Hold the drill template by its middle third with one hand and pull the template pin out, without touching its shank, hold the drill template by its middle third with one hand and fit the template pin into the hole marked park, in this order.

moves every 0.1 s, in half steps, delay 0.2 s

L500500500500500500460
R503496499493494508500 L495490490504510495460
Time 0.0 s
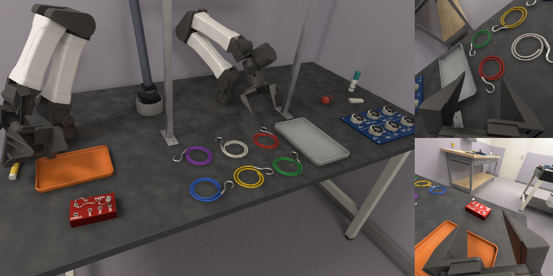C537 R415611378571523434446457427075 L556615451533563429417554509075

R507492498481486518500 L486476474511528487462
R512486496465474532500 L477462451515548476500
R518484496451464542500 L469452433519566466500
R520484492442458547500 L461458420517576459500
R520488492439456546500 L453464413515582454500
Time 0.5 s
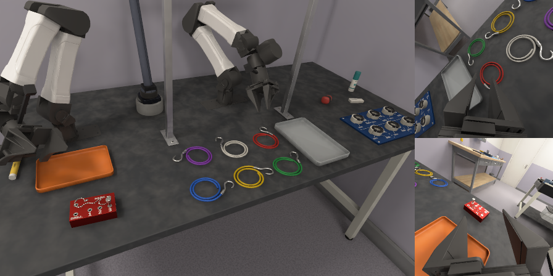C537 R417609377578524442473429435075 L551607440520565427437565541030

R521494490439454544500 L445480410512584455500
R521500490437452543500 L442486409508584454500
R519504488436452541500 L437494409501582451500
R518508485437452539500 L427500408496582452500
R519514483438450537500 L421508407494582453500
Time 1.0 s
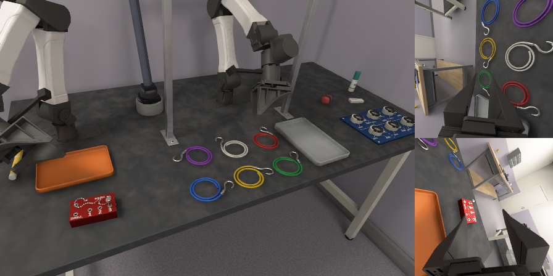C537 R422608375587527459519405477075 L540603420498567425498574567030

R518516481436448536500 L416514408490582452500
R518520479435446532500 L408520413485582452500
R517522476436446530500 L400524419480580455500
R520526473437444528500 L391528424478580456500
R520528473437442526500 L385532429475578457500
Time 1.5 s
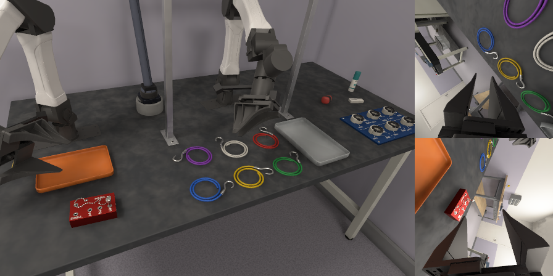C537 R426612370591536482540419542075 L519606397475564427566566535030

R521530471439438522500 L380534431471578457500
R523530472439436521500 L378536437466578460500
R525530471441436517500 L376536442465576462500
R528530470441434515500 L374536448462574465500
R527530472449438511500 L380534456462566469500
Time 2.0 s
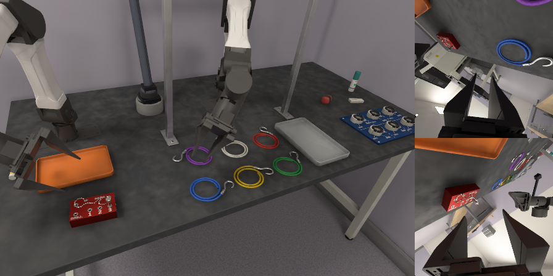C537 R432619363587549506515462591075 L491614380452559435587537468030

R525528477457444508500 L395530466465558474500
R521522484466454505500 L415522476471546479500
R515516488475466504500 L436516483479534486500
R512512491484478503500 L455510490486524491500
R506508494490486503500 L470508494491516495500
